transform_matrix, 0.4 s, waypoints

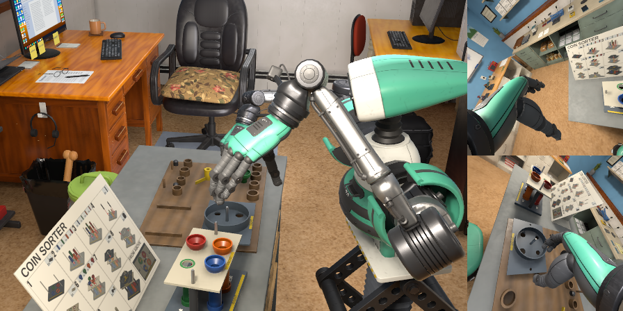R 355 -337 154, -1 1 -100, 64 77 0, 62, tips 15 8 125, 24 85 126, 6 85 125, -10 41 66, -22 39 59. L 425 331 481, 0 -1 -100, -96 -26 0, 96, tips 15 12 123, 21 -106 124, 4 -106 125, -13 -107 122, -28 -104 102. Base. Camera 548 1185 977, -10 -89 -45, -99 11 1
right matrix: -0.767 0.642 -0.011 0.355 0.642 0.767 0.014 -0.337 0.018 0.004 -1.000 0.154; gripper: 0.062; thumb: 0.015 0.008 0.125; index: 0.024 0.085 0.126; middle: 0.006 0.085 0.125; ring: -0.010 0.041 0.066; little: -0.022 0.039 0.059
left matrix: 0.263 -0.965 0.002 0.425 -0.965 -0.263 -0.007 0.331 0.007 0.000 -1.000 0.481; gripper: 0.096; thumb: 0.015 0.012 0.123; index: 0.021 -0.106 0.124; middle: 0.004 -0.106 0.125; ring: -0.013 -0.107 0.122; little: -0.028 -0.104 0.102
base: 0.000 0.000 0.000

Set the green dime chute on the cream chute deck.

right matrix: -0.854 0.520 -0.007 0.321 0.520 0.854 0.005 -0.482 0.009 0.001 -1.000 0.111; little: -0.021 0.039 0.059
left matrix: 0.263 -0.965 0.002 0.425 -0.965 -0.263 -0.007 0.331 0.007 0.000 -1.000 0.480
